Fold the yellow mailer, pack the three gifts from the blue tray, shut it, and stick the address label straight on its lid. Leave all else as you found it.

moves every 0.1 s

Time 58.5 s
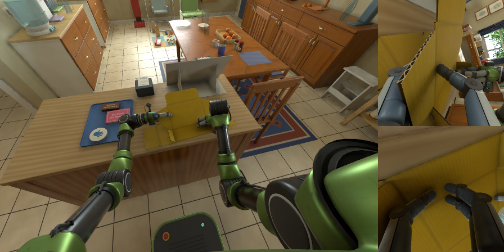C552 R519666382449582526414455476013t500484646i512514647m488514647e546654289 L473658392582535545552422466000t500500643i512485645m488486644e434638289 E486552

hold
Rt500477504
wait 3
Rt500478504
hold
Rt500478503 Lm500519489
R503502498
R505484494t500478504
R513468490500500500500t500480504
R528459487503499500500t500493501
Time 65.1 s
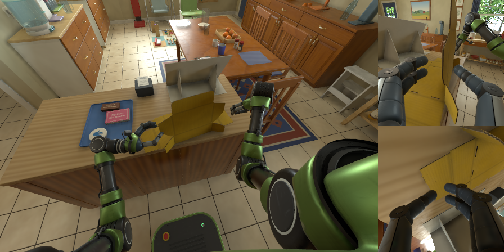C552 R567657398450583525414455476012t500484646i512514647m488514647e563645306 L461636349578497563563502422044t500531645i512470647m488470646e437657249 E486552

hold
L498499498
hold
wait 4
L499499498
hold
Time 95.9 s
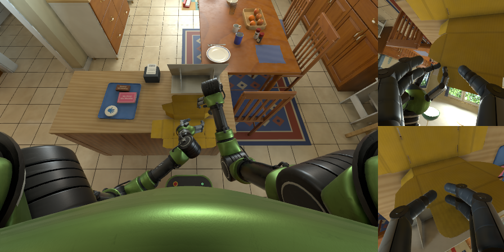C566 R517687367463590523407463498012t500484646i512514647m488514647e548652274 L508682337540560569410514540059t500539645i512462646m488463646e434654238 E500566

R458513498 L485504487505512520500
R479506499 L486504487504512520500
L487504487504512520500
R500499499 L487504487504511520500
L487504487504511520500
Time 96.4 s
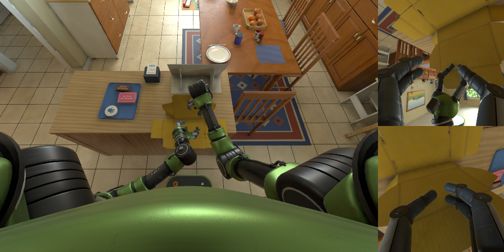C566 R507690367464591522407463498012t500484646i512514647m488514647e544651277 L501685332533568566419485556059t500539645i512462646m488463646e428653234 E500566

L487504487504511520500
L487504487504511520500
L487504487504511520500
L488504488504511520500
L488504488504511521500
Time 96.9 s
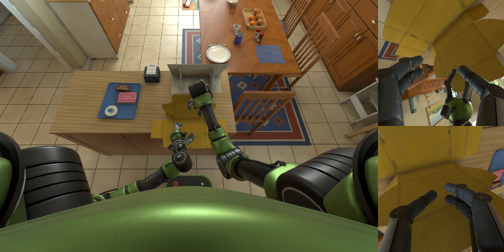C566 R507690367463590522407463498012t500484646i512514647m488514647e545651277 L495687326522572565438459567059t500539645i512462646m488463646e421651232 E500566

L488504488504511521500
L489504488504511521500
L488504488504511520500
L489504488504511520500
L488504488504511520500
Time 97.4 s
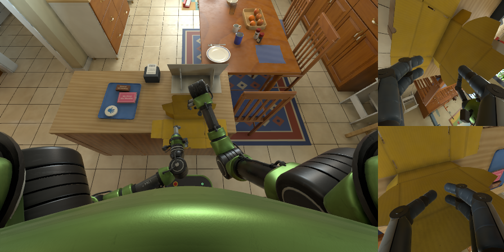C566 R507690367463590522407463498012t500484646i512514647m488514647e544651277 L490689322510574567466440572059t500539645i512462646m488463646e415649231 E500566

L490504488505511521500
L490504488505511521500
L490504489505510519500
L493503493503507513500
hold
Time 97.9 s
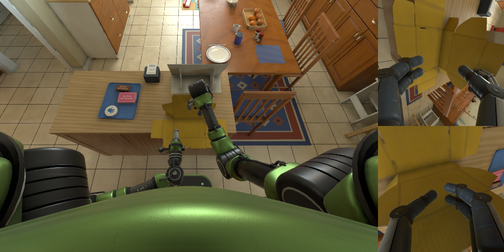C566 R507690367463590522407463498012t500484646i512514647m488514647e545651277 L485690317499571571496429571059t500539645i512462646m488463646e409646231 E500566

hold
hold
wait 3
R502499499 L502500499
hold
hold
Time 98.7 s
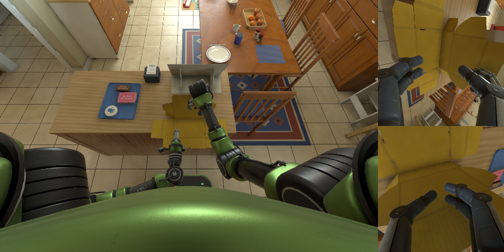C566 R507690367463590522407463498012t500484646i512514647m488514647e545651277 L485691317499571571498429571059t500539645i512462646m488463646e409646231 E500566

R501500498
hold
hold
R500500499 L501500499
R500504499e500505501 L501504499e500505500
R500511499e500511501 L501511499e500512500
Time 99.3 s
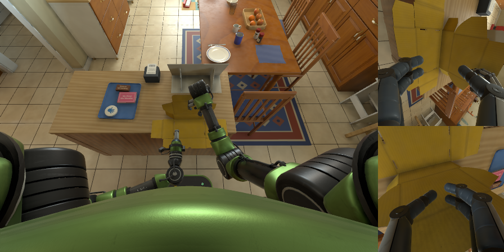C566 R507690367463590522407463498012t500484646i512514647m488514647e545650276 L485691317499571571498429571059t500539645i512462646m488463646e409646232 E500566

R501518499e500519501 L501518499e500519500
R501524499e500523501 L500524499e500523500
R501530499e500525500 L500530499e501525500
R500529499e500525500 L500529499e501526500
R500527499e500525500 L501527499e500526500
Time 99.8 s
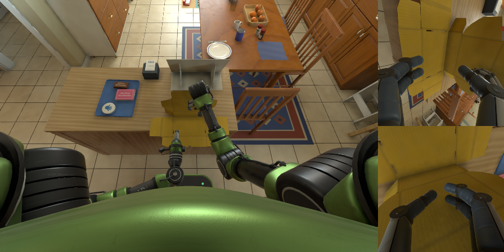C566 R507692367463590522407463498012t500484646i512514647m488514647e545650276 L485692317499571571498429571059t500539645i512462646m488463646e409645231 E500566

R500525499e500525501 L501525499e500526500
R501525499e500525501 L501525498e500526500
R501525499e500525501 L500525499e500526500
R501525499e500525501 L500526499e500526500
R501525499e500525500 L500526499e500526500
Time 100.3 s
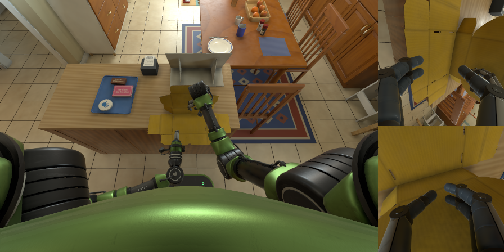C566 R507692367463590522407463498012t500484646i512514647m488514647e545650276 L485693317499571571498429571059t500539645i512462646m488463646e409645232 E500566

R500525499e500525500 L501525499e500526500
R500524499e500525501 L501524499e500525500
R500523499e500525501 L501523499e500525500
R501523499e500525501 L500524499e500525500
R501524499e500525501 L500524499e500525500
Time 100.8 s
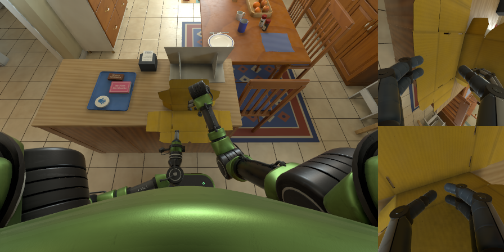C566 R507692367463590522407463498012t500484646i512514647m488514647e545650276 L485692317499571571498429571059t500539645i512462646m488463646e409645232 E500566

R501524499e500525501 L500524499e500525500
R500522499e500525501 L501522499e500525500
R500518499e499525502 L501518499e499525499
R500511499e499517502 L500512499e499517499
L500505499
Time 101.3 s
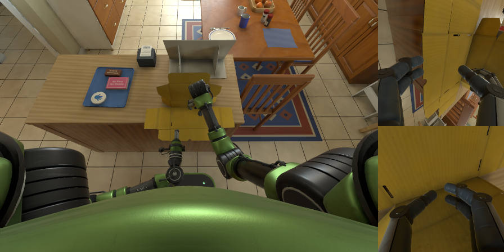C566 R507690367463591522407463498012t500484646i512514647m488514647e545650276 L485691317499571571498429571059t500539645i512462646m488463646e409646231 E500566

hold
hold
hold
R501513498 L501514497500500501500
R501524498500500501500 L501528495
R501529497 L501537496
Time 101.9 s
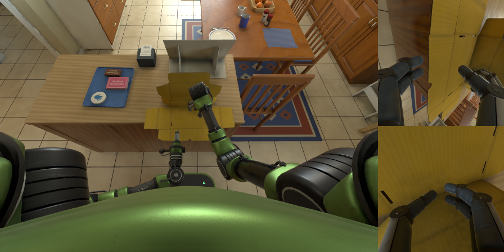C566 R507695367463590522407463498012t500484646i512514647m488514647e545651276 L485696316498571571498429571059t500539645i512462646m488463646e410647232 E500566

R501524498 L501536500
R501519498 L500526507
R501515499 L500514514
R500513498 L500502526
Rt500495502 L499494534
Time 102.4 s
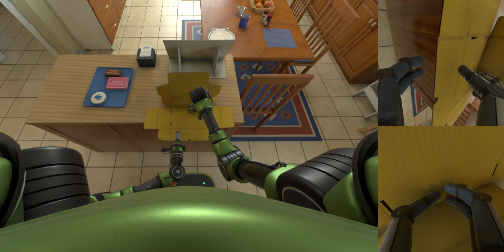C566 R508700367463590523407462498005t500491642i512514647m488514647e545651276 L485705323498571571499429571059t500539645i512462646m488463646e415649232 E500566

Rt500492504 L499489529
R497509498t500490505 L499486516
Rt500488505 L500477504
Rt500486506 L500469499
Rt500485506 L499466502
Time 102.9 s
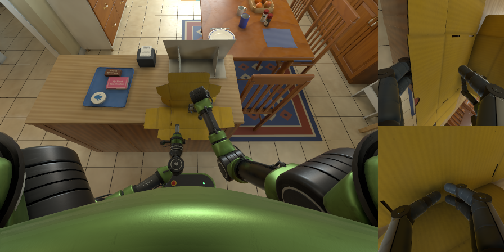C566 R508700367463590523407463498005t500491642i512514647m488514647e545651276 L485696328498571571498429571060t500539645i512461646m488461647e418649229 E500566

Rt500484507 L499468507
Rt500483507 L500471514
Rt500481507 L500474519
Rt500480508 L500478525i500506500m500506500
Rt500479508 L500483529i500508500m500508500
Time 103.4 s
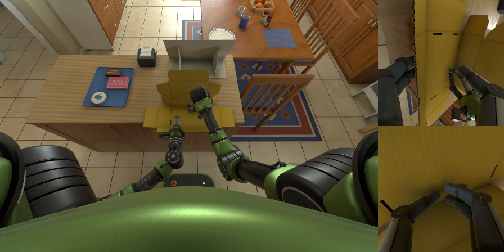C566 R508700368463590523407462497007t500490644i512514647m488514647e546651276 L485685335498571570499430571065t500539645i512457647m488456647e421650227 E500566

Rt500478507 L501489531i500509500m500509500
Rt500477507 L501493532i500510500m500510500
Rt500477506 L501500532i500510500
Rt500476506 L500506532i500510499m500510499
Rt500475506 L500512531m500509499
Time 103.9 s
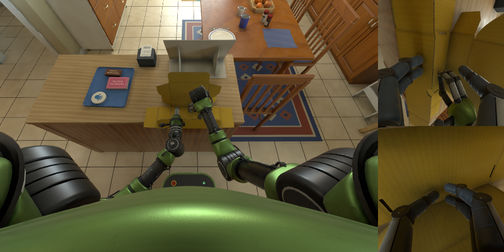C566 R507700368463590523407462497008t500489645i512514647m488514647e545651276 L485684348498571570499430571059t500539645i512463647m488462647e430652230 E500566

R500513497498500500500t500475506 L500516528m500508499
Rt500474506 L500516521
R500513497t500473506 L500514514i500498500m500504500
L500513510i500495501
Rt500473505 L501513510i500493501m500502501
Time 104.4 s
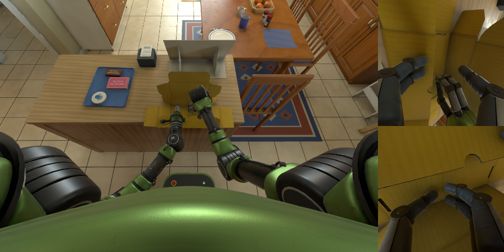C565 R507699369463590524407462497010t500486645i512514647m488514647e545651277 L485688354499571570499430571054t500539645i512469645m488466645e435654234 E500566

L501513510i500491502m500501502
Rt500474505 Li500489502m500500503
Li500487502m500498503
Li500486502m500497504
Rt500474505 Li500484502
Rt500474504 Li500483502m500496504
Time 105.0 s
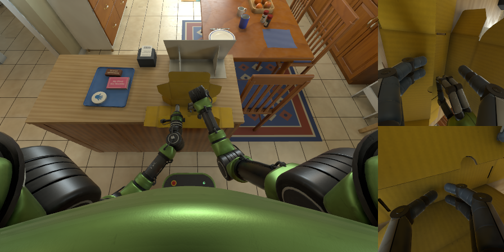C565 R507699369463590524407462497011t500486646i512514647m488514647e546651277 L485688355499572570499430572055t500539645i512468645m488466645e436654235 E500566

Li500483502m500495504
Li500483502m500494504
Rt500474505 Li500483502m500494504
Rt500474505 Lm500493503
Li500483501m500492503
Li500483501
Lm500491503
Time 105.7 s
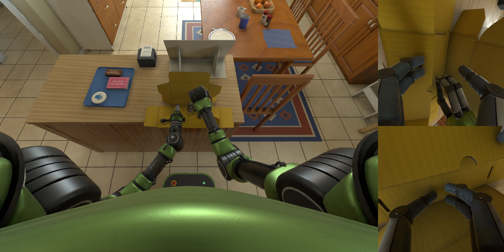C565 R507699369463590524407462497012t500485645i512514647m488514647e546651277 L485687355499572570499430572057t500539645i512464646m488465646e436654235 E500566

Li500482501
Lm500490503
hold
Lm500489502
Li500482500
Rt500473505 Lm500489502
Lm500489502
Lm500488502
hold
hold
Lm500487502
Li500484501
Rt500474505
Li500485501m500487502
Lm500486502
hold
Lm500486501
Lm500485501
Li500486501
hold
hold
Lm500484501
Rt500475506 Li500487501
hold
Rt500475505
hold
Li500488502m500483501
hold
hold
hold
Li500489502m500482501
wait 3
Rt500474504 Lm500481501
Li500490502
hold
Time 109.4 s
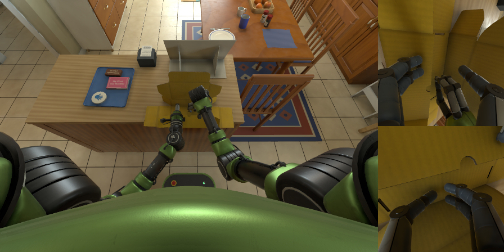C565 R507699369463590524407462497012t500485645i512514647m488514647e546651277 L485687355499572570499430572060t500539645i512461647m488463646e436654235 E500566

hold
hold
Li500491502m500480501
hold
hold
hold
Lm500479501
Li500492502
hold
hold
Lm500479500
Li500493502
Lm500478500
hold
hold
Li500493502
Li500494502
Lm500478500
hold
hold
Lm500477500
Li500495502
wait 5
Li500496502m500476500
hold
Rt500474505
hold
hold
hold
hold
Lm500475500
L500513506i500497502
L501508504
L501503500m500475499
L501498495
L500494490m500481499
L500492485i500499500m500491499
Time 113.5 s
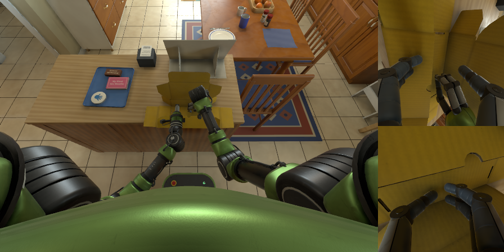C566 R507699368463590523407462497011t500486645i512514647m488514647e545651276 L485685352499571570498430571071t500539645i512460648m488441646e434653232 E500566

L500491481i500499499m500513501
L501493479m500520501
Rt500472505 L501495479m500518500
L501498482i500500499m500511499
L501500484i500501499
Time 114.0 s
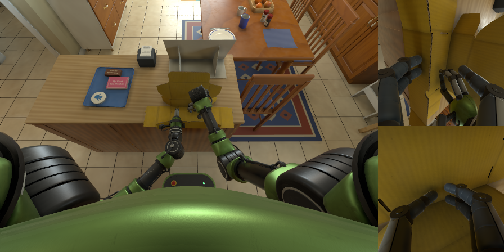C566 R507699368463590523407462497011t500486645i512514647m488514647e545651276 L485682343498571571498429571062t500539645i512460647m488460647e428652229 E500566

L501502486i500502499m500502500
L501503487
Rt500471505 L501503489i500501500
L500503489
L496502484
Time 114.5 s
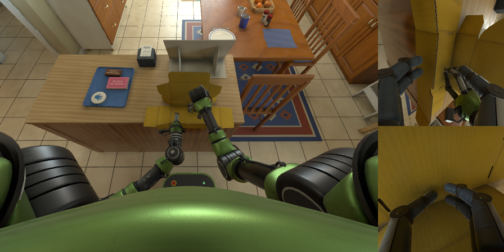C566 R507699368463590523407462497011t500486645i512514647m488514647e545651276 L485683338498571571498429571060t500539645i512462646m488462647e424650227 E500566

L493500479
L493499483
Rt500470505 L496499491
hold
hold
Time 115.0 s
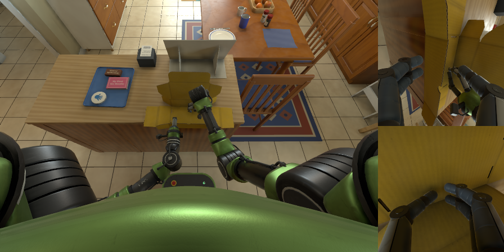C566 R507699368463590523407462497011t500486645i512514647m488514647e546651276 L483682332498571571498429571060t500539645i512462646m488462647e418648225 E500566

hold
hold
Rt500470505 L501501501
L502502502
L502503502
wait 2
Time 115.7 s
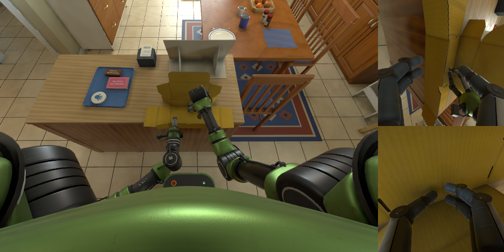C566 R507699368463590523407462497011t500485645i512514647m488514647e545651276 L483683332498571571498429571060t500539645i512462646m488462647e418648225 E500566

Rt500469505
hold
L500500501t500497500i500502500m500503500
L498500499496497497500t500495500i500505500m500505500
L494500497491493492500t500495500m500505500
L491501495488489488500t500495500i500505500m500505500
L490501494486488487500t500495500i500505500m500505500
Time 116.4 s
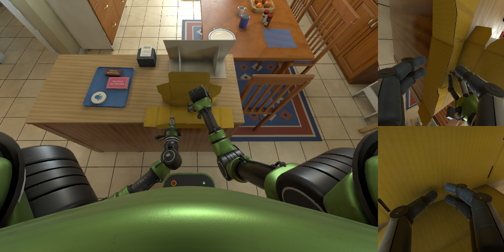C566 R507699368463590523407462497011t500485645i512514647m488514647e545651276 L480683330500577563485437577048t500533646i512467646m488467647e419648224 E500566

L490501494486487487500t500495500i500505500m500505500
L490500494485487487500t500495500i500505500m500505500
L489500494485487487500t500495500i500505500m500505500
L489501494485488487500t500495500i500505500m500505500
Rt500468505 L490501495486488487500t500495500i500505500m500505500
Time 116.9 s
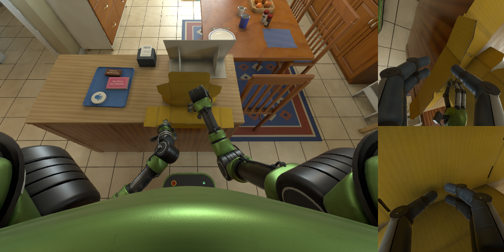C566 R507699368463590523407462497011t500485645i512514647m488514647e545651276 L475684327507589546459461583033t500525646i512474646m488475647e423649222 E500566

L490501495486488487500t500495500i500505500m500505500
L489502496486487487500t500495500i500505500m500505500
L489503497485487487500t500495500i500505500m500505500
L489504498485487487500t500495500i500505500m500505500
L490505500486488487500t500495500i500505500m500505500
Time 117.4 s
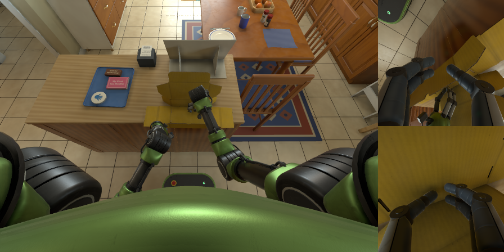C566 R507699368463590523407462497011t500485645i512514647m488514647e545651276 L471685324519594528438489578018t500517646i512482647m488482647e430650221 E500566

L490506501486488487500t500495500i500505500m500505500
L489507502486488487500t500495500i500505500m500505500
L489508503485488487500t500495500i500505500m500505500
L489509504485488487500t500495500i500505500m500505500
Rt500468504 L490509505485487487500t500495500i500505500m500505500
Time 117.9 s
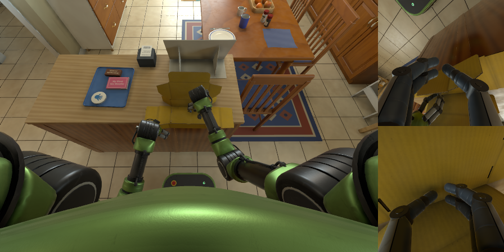C566 R507699368463590523407462497011t500485645i512514647m488514647e545651276 L466688325535593513426519565003t500510646i512489647m488489647e440652224 E500566

L490509505486487487500t500495500i500505500m500505500
L490509505486487487500i500505500m500505500
Rt500468505 L489510504486488487500i500501499m500501499
L490510504485488487500t500491496i500507497m500507497
L490510504485488487500t500483491i500513494m500513494
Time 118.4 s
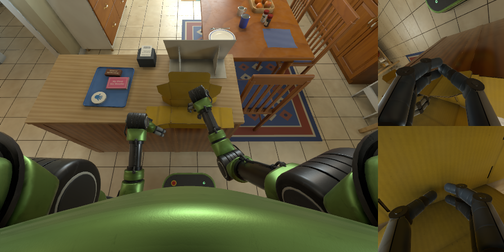C566 R507699368463590523407462497012t500485645i512514647m488514647e545651276 L462692326552585502422546543000t500503644i512495645m488495646e446654232 E500566

Rt500469505 L490510504485488487500t500479487i500517492m500517492
L490510504486488487500t500487492i500510495m500511495
L490510504486488487500t500494497i500505498m500505498
Rt500470505 L490510504486487488500t500501500i500499500m500499500
L490509504486487488500t500502501i500498501
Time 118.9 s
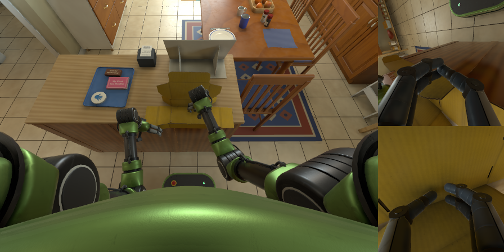C566 R507699368463590523407462497012t500485645i512514647m488514647e546651276 L457696327569573497429568516000t500503644i512495645m488495646e448655242 E500566

L490510504486488488500t500501500
L493507503489491490500
Rt500471505 L496504502
hold
hold
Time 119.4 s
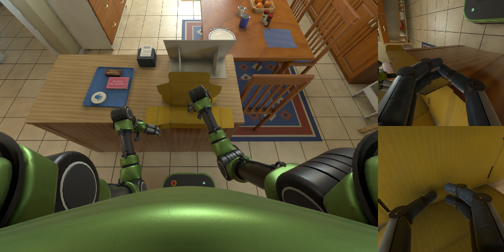C566 R507699368463590523407462497012t500485645i512514647m488514647e546651276 L455698328577564496436577501000t500504644i512495646m488495646e447656248 E500566

hold
Li500501500
Rt500472506
hold
L501499501t500499500
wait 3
Rt500471505 L503502507
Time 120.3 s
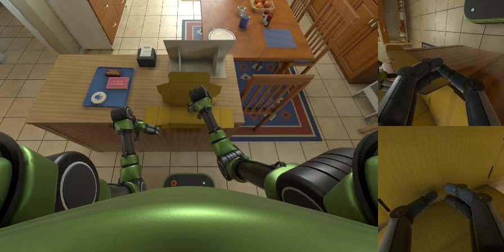C566 R507699368463590523407462497011t500486645i512514647m488514647e546651276 L455698328576564496436577501000t500504644i512495646m488495646e447656248 E500566

L505503515
L502503528501499500500m500501500
L498501537502498500500
L502500542503496500500
L511499542504495500500
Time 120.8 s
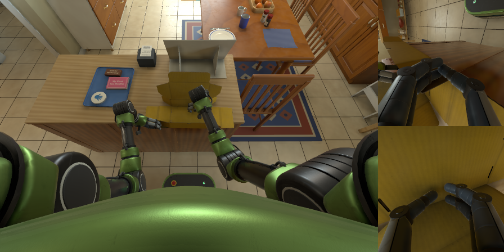C566 R507699368463590523407462497011t500486645i512514647m488514647e546651276 L455699339577564498436577501000t500504644i512495646m488495646e444655257 E500566

L524499537505495501500t500498500
L533499530505494501500
L538498519505494500500
L539497510505494500500m500501500
L536497501t500499499
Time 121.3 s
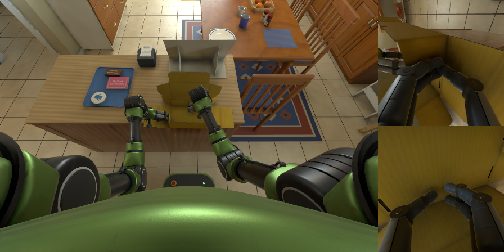C566 R507699368463590523407462497011t500486645i512514647m488514647e546651276 L468698352576564509435576501000t500503645i512495646m488495646e445655261 E500566

L534498495502497500500
L532500488i500501500
Rt500470505 L529500483
L520501485
hold
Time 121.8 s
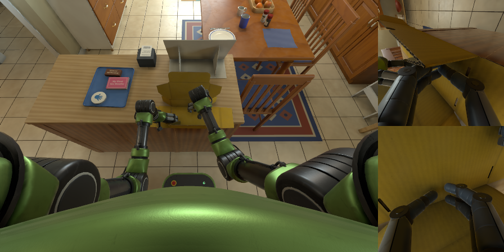C566 R507699368463590523407462497011t500486645i512514647m488514647e545651276 L481698347576564513435576501000t500504644i512496646m488495646e447655254 E500566

L504500497
L499500502
L485500511
L469499520501500500500
L453493521502499500500i500501499
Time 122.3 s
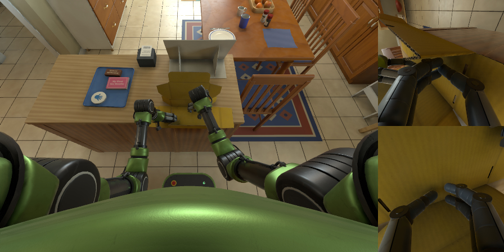C566 R507699368463590523407462497011t500486645i512514647m488514647e545651276 L477698349576564513435576501000t500504644i512495646m488495646e446655257 E500566

L444488519502497500500
L443488523502497499500
L446492532
L449496541500499499500
L453498546500500499500
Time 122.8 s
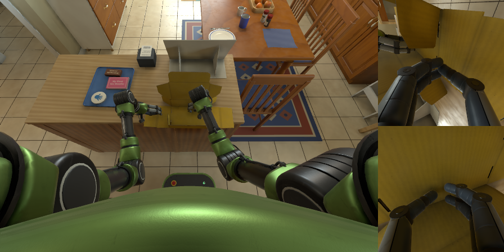C566 R507699368463590523407462497011t500486645i512514647m488514647e546651276 L453694361577562516437578501000t500503644i512495646m488495646e441653269 E500566

L462499550500500499500
L472500553500500499500
Rt500469505 L486501555
L497502555
L506502553
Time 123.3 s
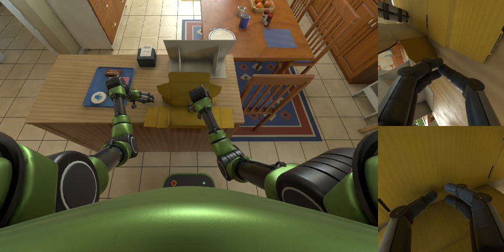C566 R507699368463590523407462497011t500486645i512514647m488514647e546651276 L441694384578560516439579501000t500503644i512495646m488495646e433643293 E500566

L512503550
L523504537499500502500
L534505522499501503500
L543506508498502503500
L545506499498503503500
